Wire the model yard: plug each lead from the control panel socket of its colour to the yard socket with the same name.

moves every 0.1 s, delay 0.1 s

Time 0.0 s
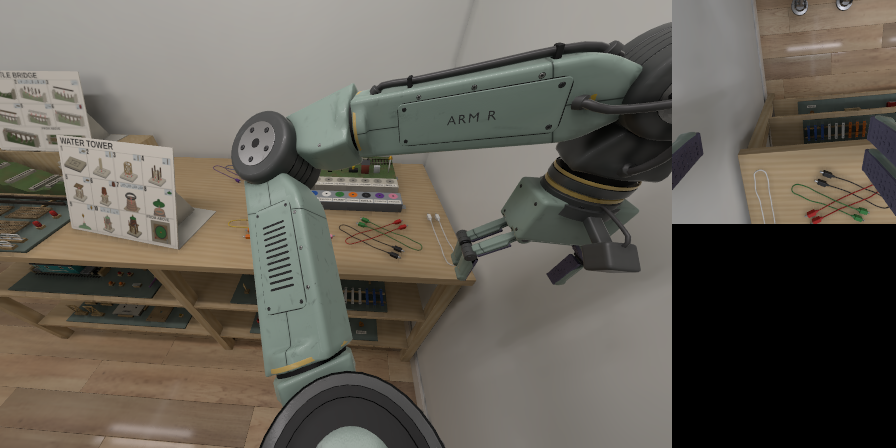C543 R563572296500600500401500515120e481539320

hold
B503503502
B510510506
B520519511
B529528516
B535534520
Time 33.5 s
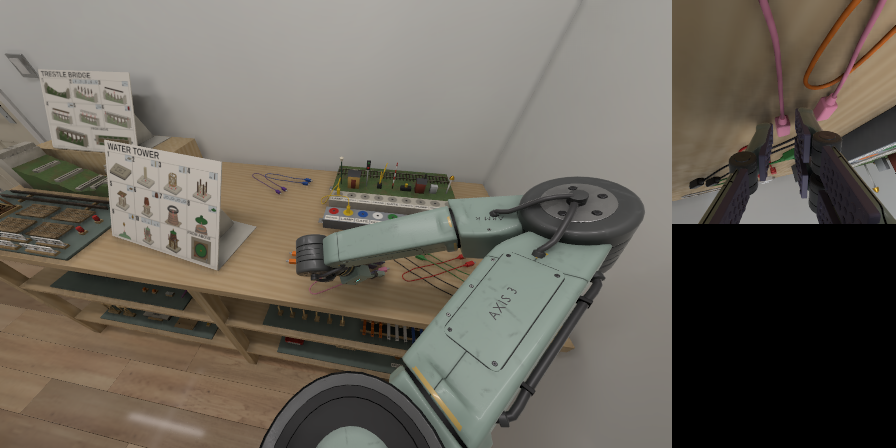C543 R529628339563568538473474593018e570549296

hold
hold
R501500500
hold
hold
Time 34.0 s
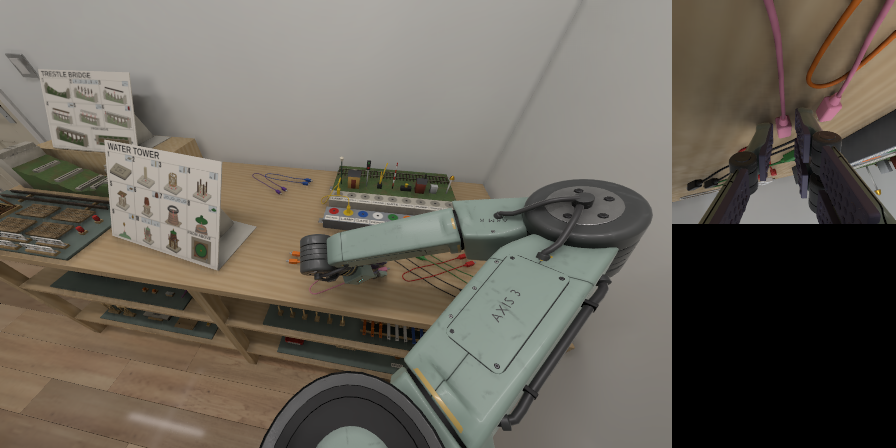C543 R530629339563568537473474593016e571549295

hold
hold
hold
hold
hold
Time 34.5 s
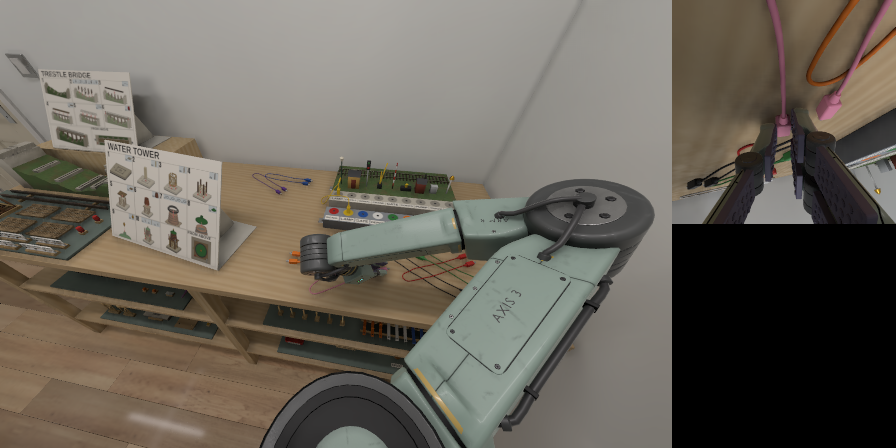C543 R531629339563568538473474593011e571549295

hold
R500495500
R501485501e503495492
R502468502500501501500
R505457503499504503500
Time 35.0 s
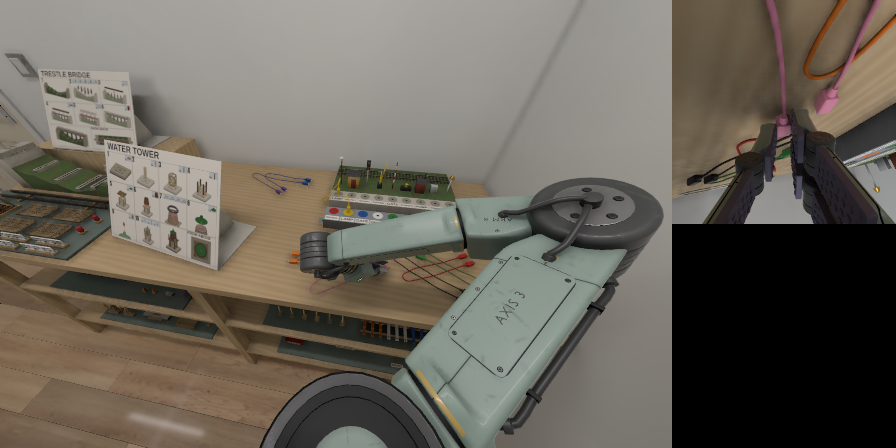C543 R531626339563568537472475593011e572547293

R512460507497508507500
R519470512496513511500
R525480516496517515500
R527485517497518517500
R529487517498519518500
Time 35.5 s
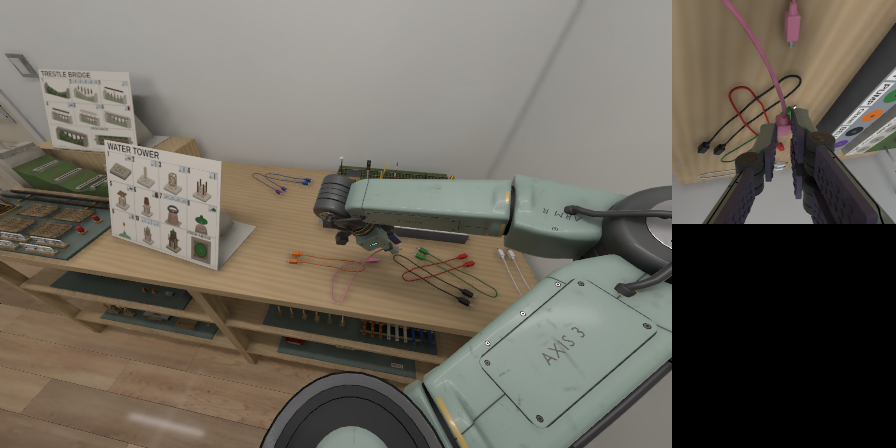C543 R538608344556579523493477597011e577543280

R529488516499519517500
R530488516501520518500
R530487516503521518500
R529488515504521517500
R528488515505521517500
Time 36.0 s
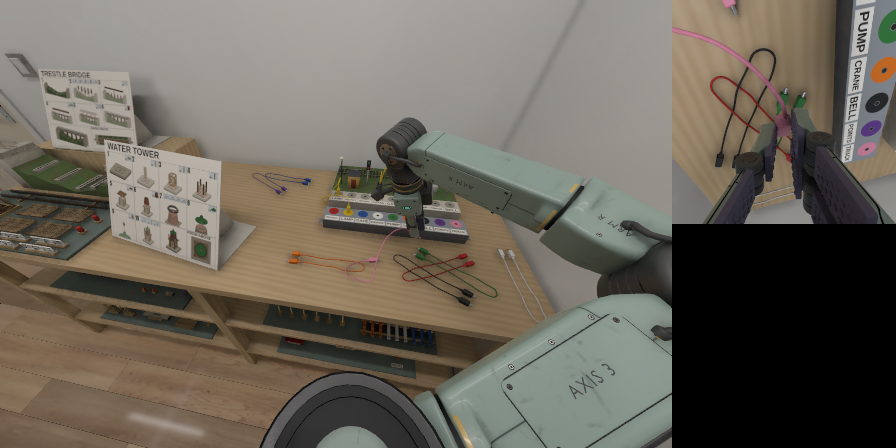C543 R553602352531595506535483592011e583549273

R529489515507521517500
R528490514509520516500
R529493514511521515500e510519487
R528496514512522514500
R527499514513522513500
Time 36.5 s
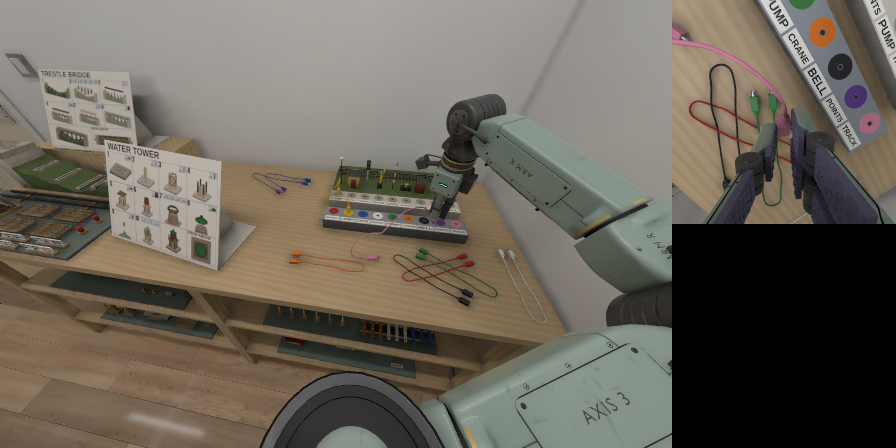C543 R568596360504599512571488570011e588557268

R527500513514522512500
R527502513515522511500
R526502513516522510500
R525502514517523509500
R524502513518522507500
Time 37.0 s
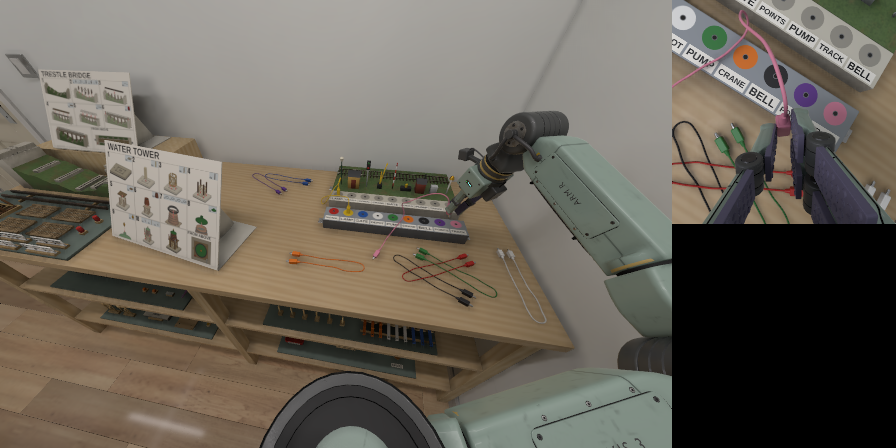C543 R582597367493592538594494534011e592568258

R524502513518522505500
R524503514518523504500
R520505513516520502500
R515508510513516501500
R508516505508509500500
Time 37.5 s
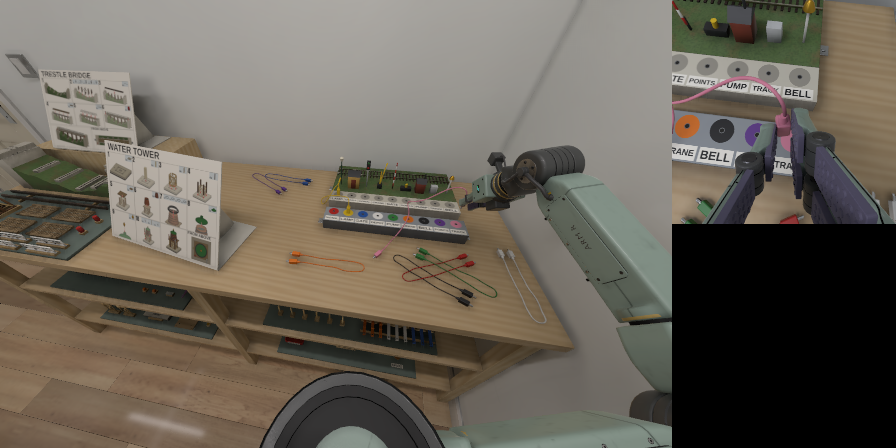C543 R595598375505576565600499493011e594578248

R504523502504504500500
R501522501
R500514500
hold
R500502500
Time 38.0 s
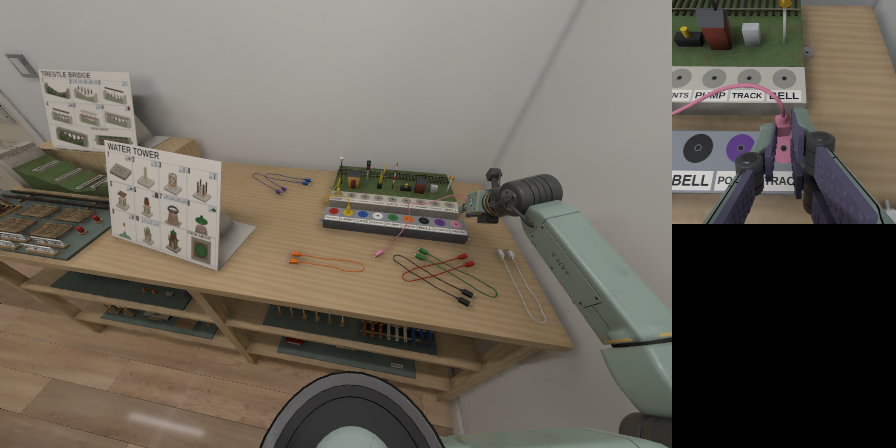C543 R597607376511570570599500484011e594585245

hold
hold
R500508499
R500515497
R501519498
R501517499
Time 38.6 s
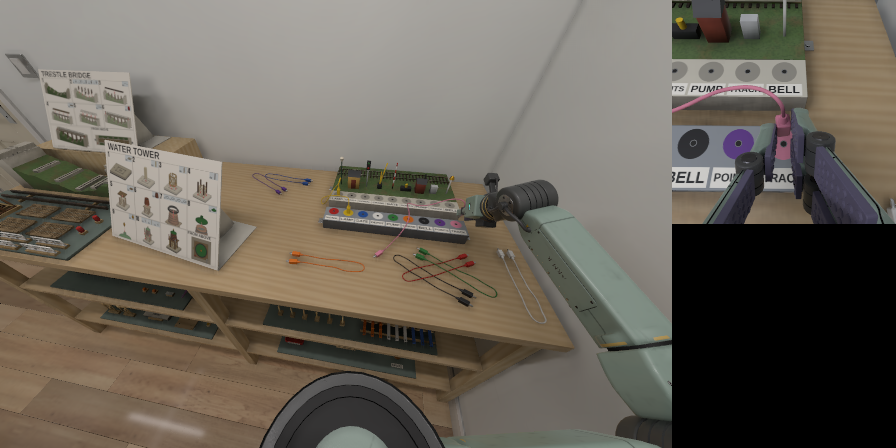C543 R597610376511571570599500484011e594587245

R500514499
R499510499
R500508500496500500500
R500509501493500501500
R500511501490501502500
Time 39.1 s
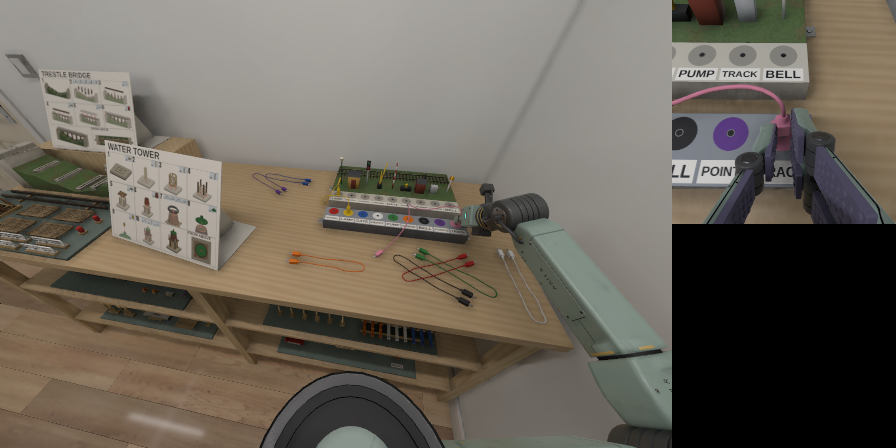C543 R597617375511571569599500484011e594590244

R500514500488501502500
R500516500486500502500
R501516501487500502500
R501514501490500502500
R501513501
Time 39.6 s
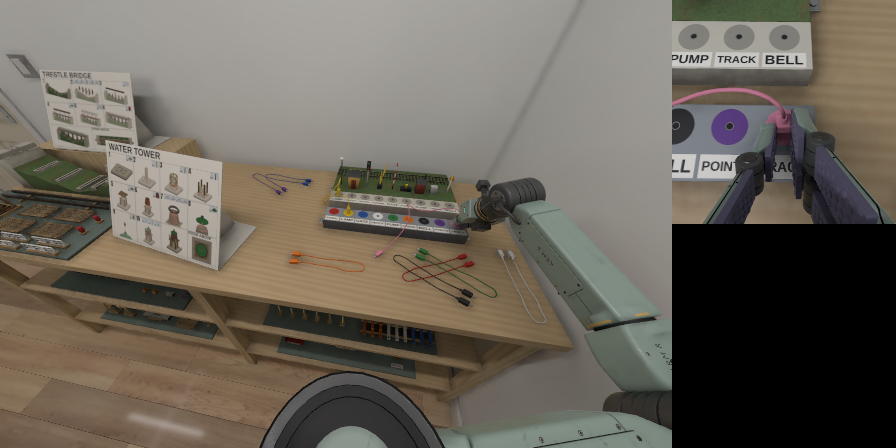C543 R597618376509582557599500484011e594584252

R501509500
R501504500
R501503500
hold
hold
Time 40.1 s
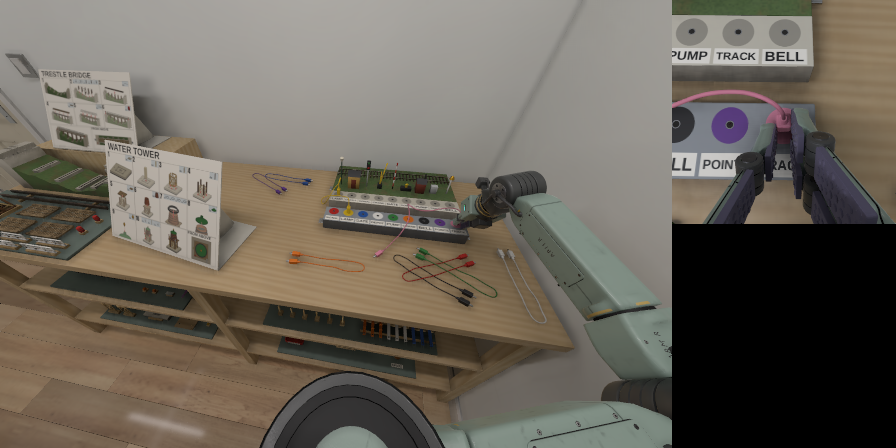C543 R597618376508584554599500485011e594582254

R500500500500500500500
hold
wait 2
R500500500500500500510
R500500500500500500507
hold
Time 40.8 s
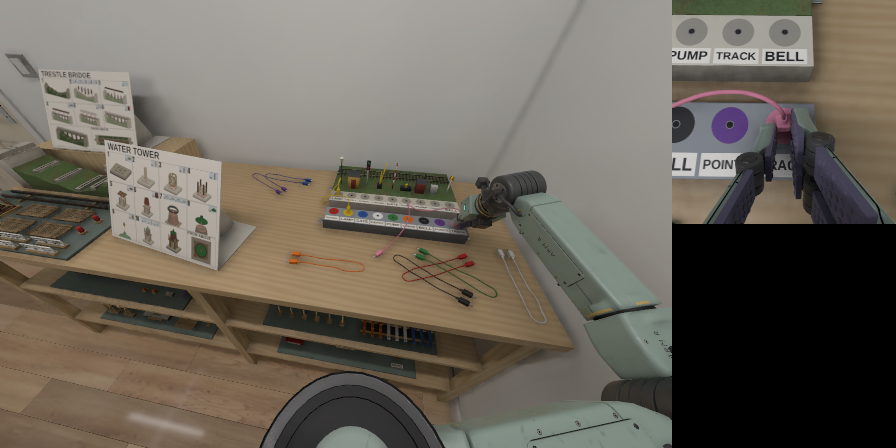C543 R597618376508584554599500485011e594582254

hold
R500499499
R500494496499501500500
R500484493
R498470489
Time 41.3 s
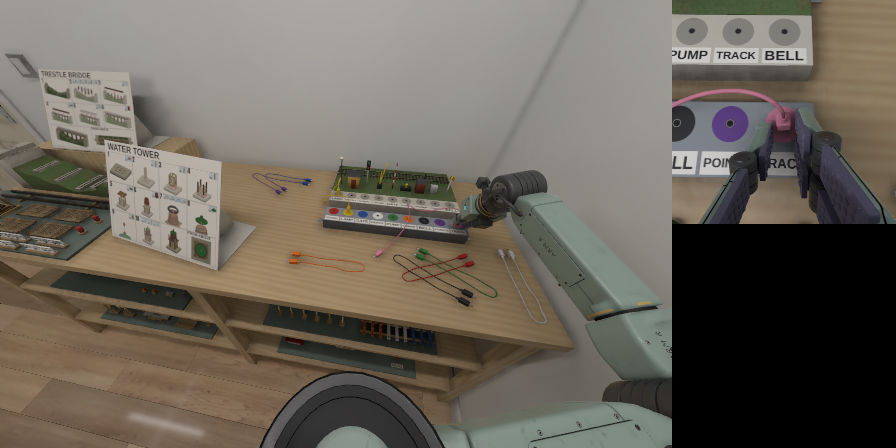C543 R597617375508584553599500484018e594581253

R491463488497502500500
R478467489492507500500
R463476491486512501500
R450487491481516503500
R441494490478520504500
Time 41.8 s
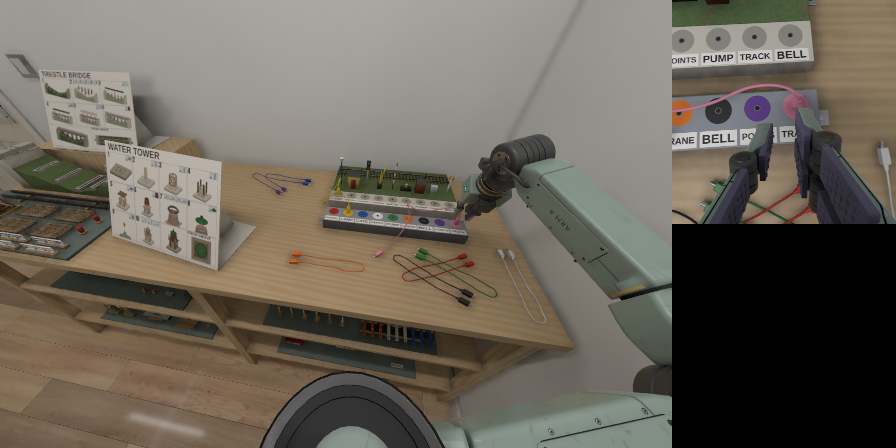C543 R588602369513589543597498475018e592567256

R437499490476522506500
R435504490476523508500
R438514489477523509500
R440523489478522510500
R443529490480521512500
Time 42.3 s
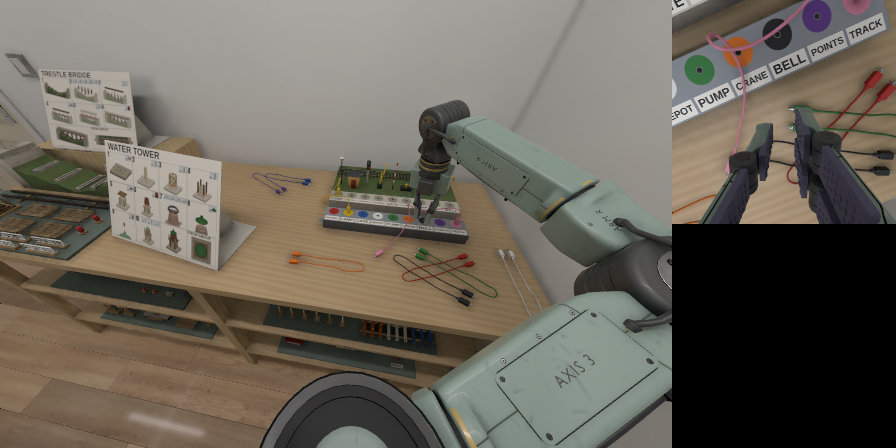C543 R557602364510600500581492442018e582554280

R454528492484518511500e489512526
R471519494490512507500e492503515
R484510497495507504500e495498507
R494503499
R499501500
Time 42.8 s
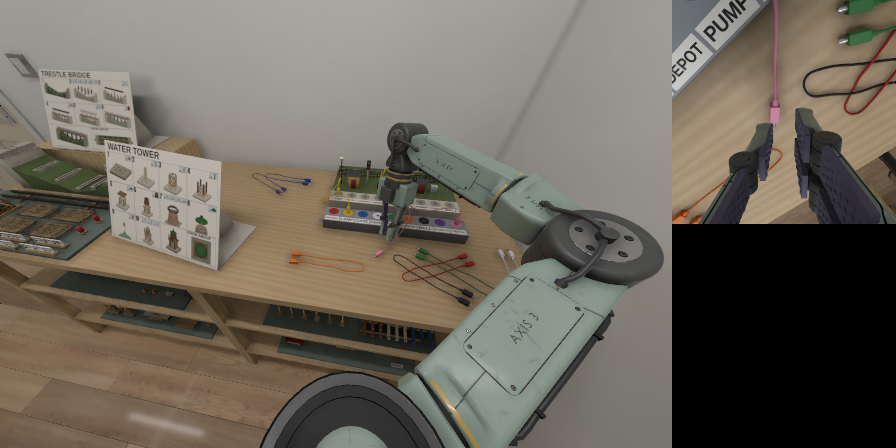C543 R537613360492597475564486425018e577557292

hold
hold
R500503500497501502500
R500506500494502504500
R500514501487505508500e494514514
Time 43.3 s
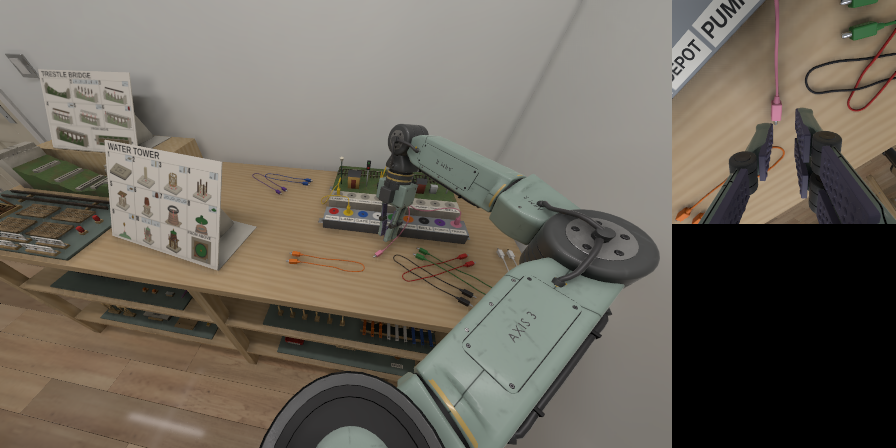C543 R536614360490596473564485424018e577558292

R500520501482508512500e489514521
R500524501481509513500e487512522
R501523501484508511500e489515519
R500520501490505507500e493514512
R500517500e498513506
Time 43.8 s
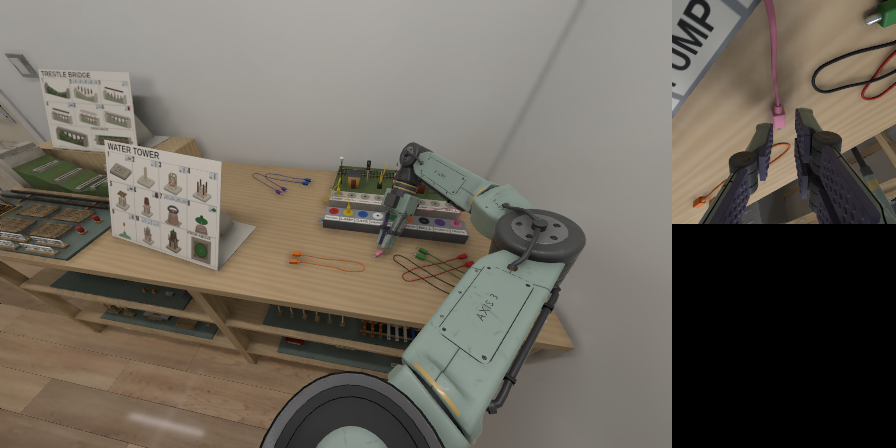C543 R537625360467580450557475422018e572565301

R498511498e501505501
R496506497500500500500
R495503496
R495503496500500500482
hold
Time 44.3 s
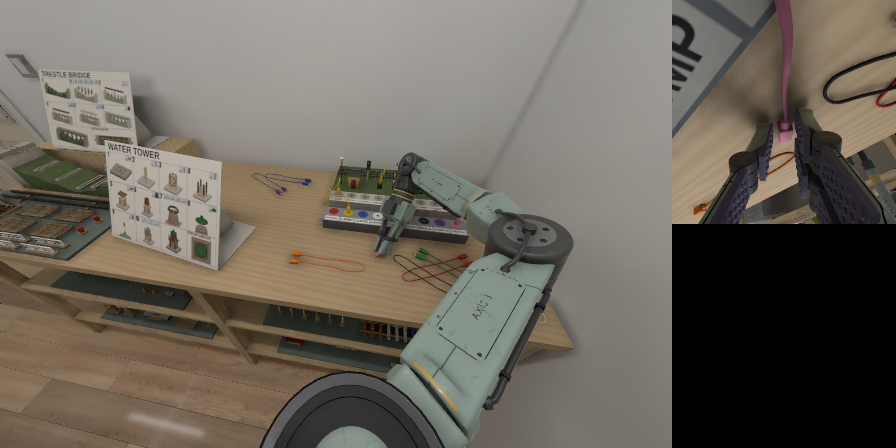C543 R535629359466579449557474422018e572568302

hold
hold
hold
hold
hold
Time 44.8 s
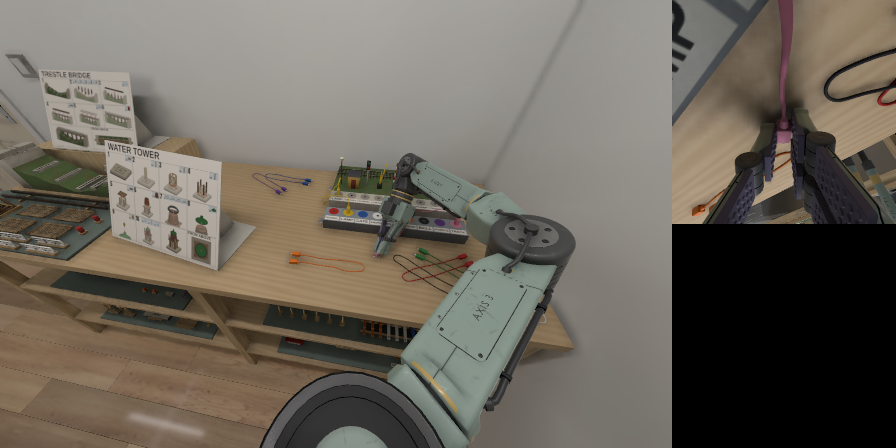C543 R534629359466579449557474422011e572568302

hold
hold
hold
R500495500
R500486500
R500465500
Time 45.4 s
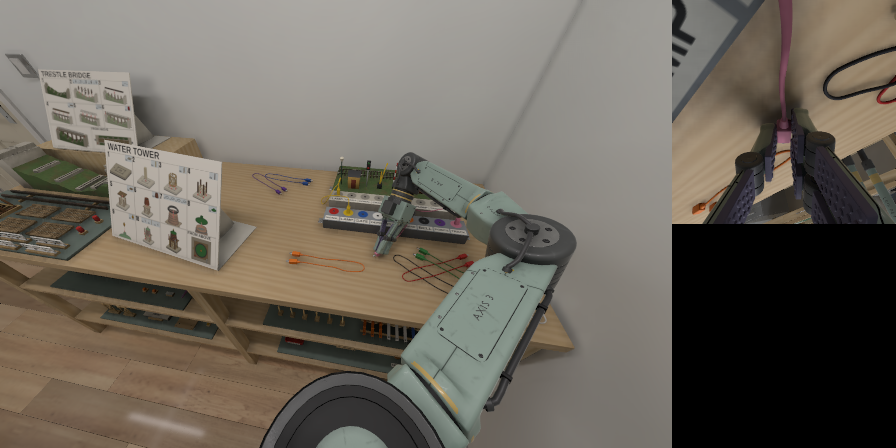C543 R534628359466579449557474422011e572568302

R502446502501499499500
R508436508505495495500
R515438514510490491500
R522455521515485488500
R529473526519481485500
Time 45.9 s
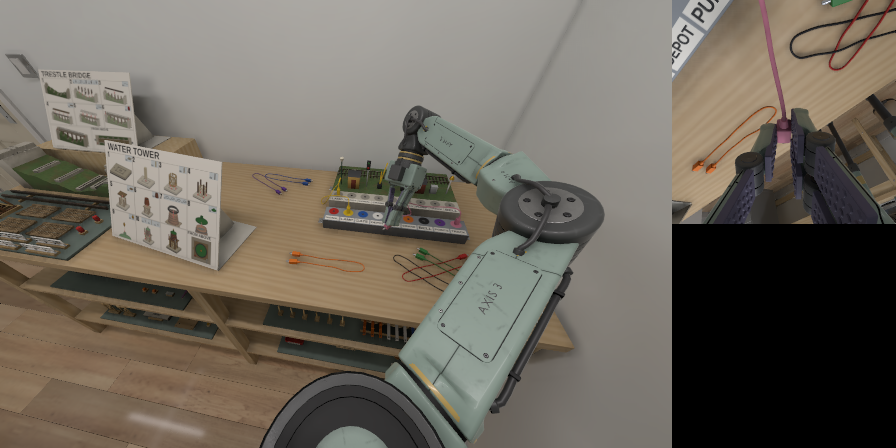C543 R539600363477586455562477425011e568553301

R533489528522479484500
R535497529524480484500
R535502528525481485500
R535503529526481487500e522504475
R536503529527481489500e531522473
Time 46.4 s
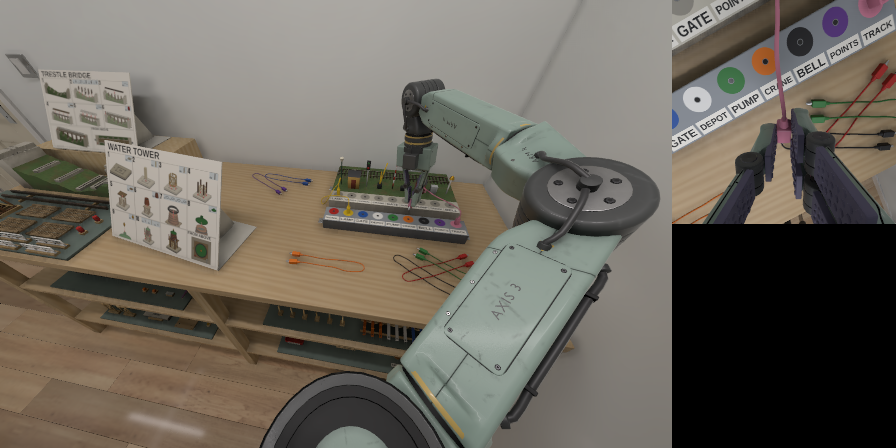C543 R556596377513599492581485443011e567543296

R537504529527482490500e532525469
R537504528528483491500e530522465
R538504529529482492500e529524462
R537504529529483495500e527530463
R538506530529483496500
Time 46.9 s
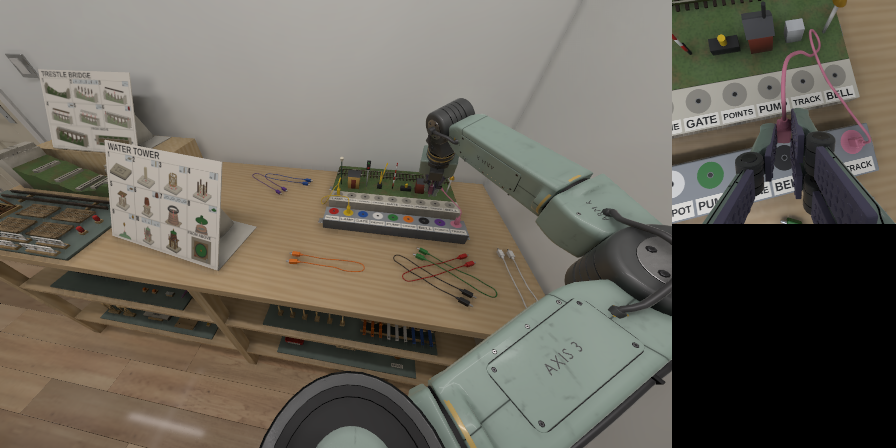C543 R575597392523587544594493466011e582553281

R534506527527486497500
R528509522522489499500
R517517514514492500500
R509525507508496500500
R503524502
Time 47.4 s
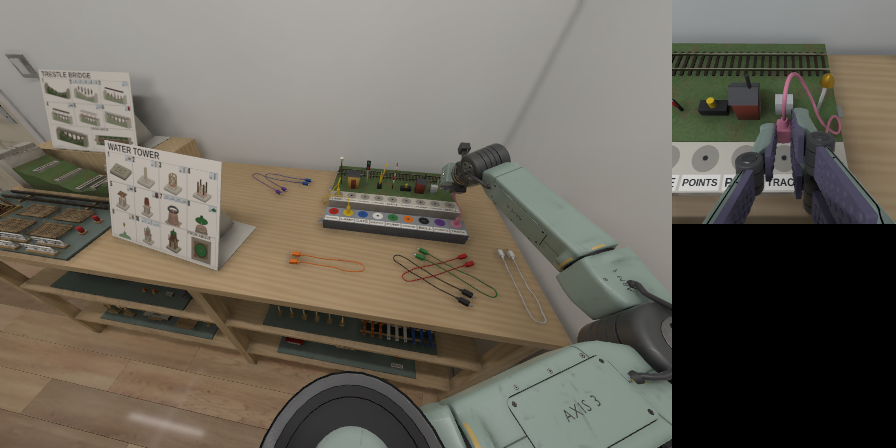C543 R588602403513565575599500484011e590572268

R500517500
R499509500
hold
hold
hold
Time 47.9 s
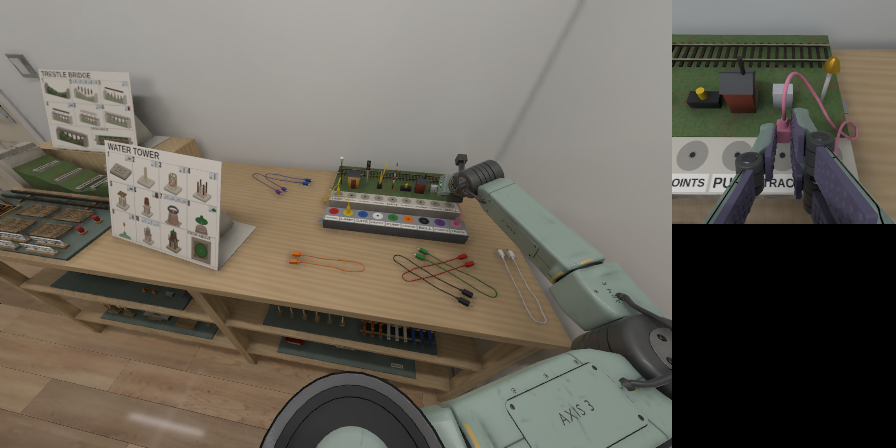C543 R589608404513563576599500484011e591577267

R499507499
R499515499
R499519499
R500517500
R500513500499500500500
R500510500497500500500
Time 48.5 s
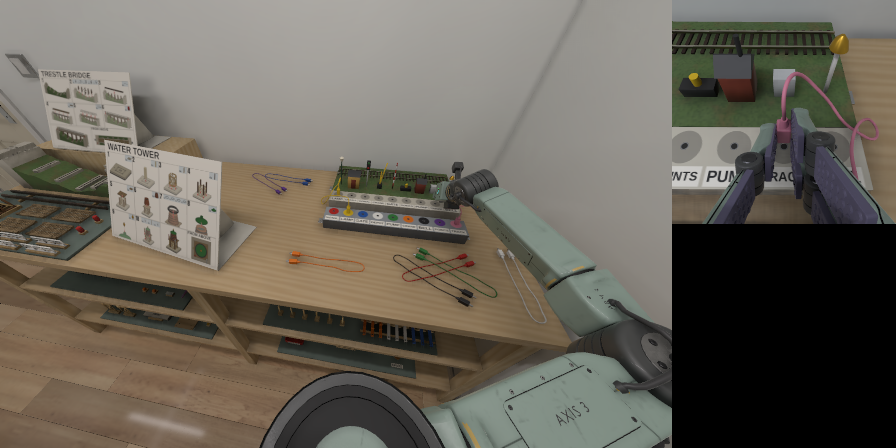C543 R588615403512563576599500484011e591580267

R500507500494500501500
R500506500493500501510
R500504499494500501507
hold
hold
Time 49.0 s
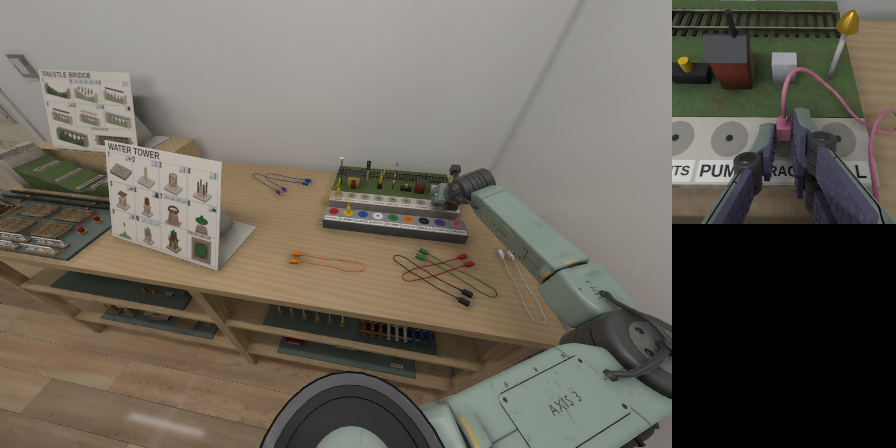C543 R589618404512569571599500484015e590579270

R500500500499500500500
R500496500493500501500
R500492500487500502500
R500490501485500503500
R500492501484500503500
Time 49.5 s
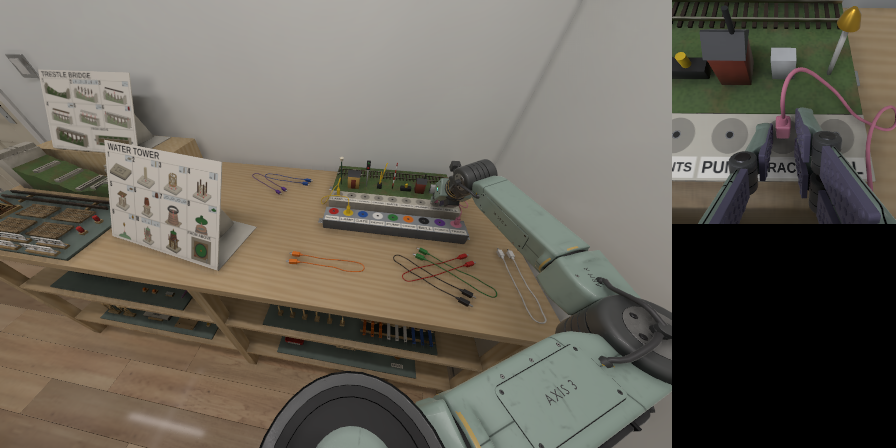C543 R589617403511576564599500484018e589575274

R500493501483500503500
R500493501484500502500
R499495500490500501500
hold
hold
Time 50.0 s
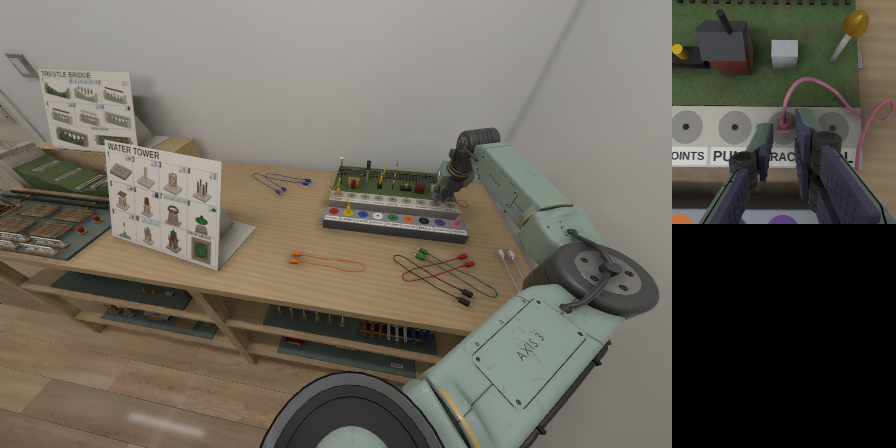C543 R588613404507591542599500484018e582568288

R501500500500500500490
hold
hold
hold
R500501500
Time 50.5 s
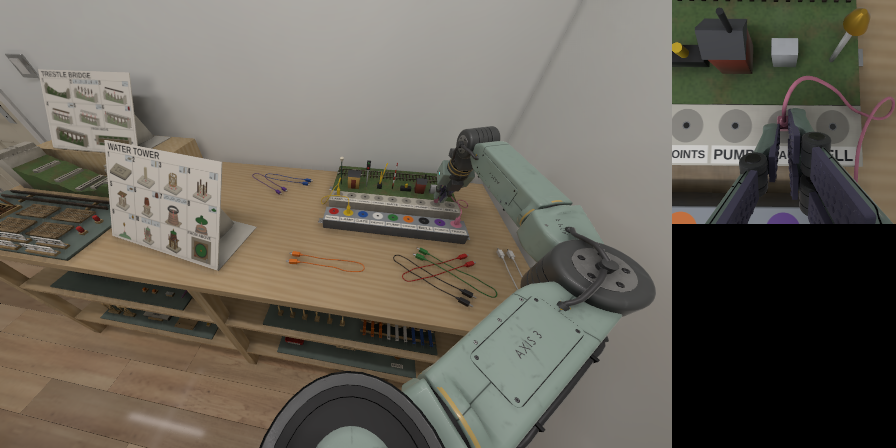C543 R588613404507591541599500484006e581568289

R500504500
R500509500
R500512500
R500516500
R501520501
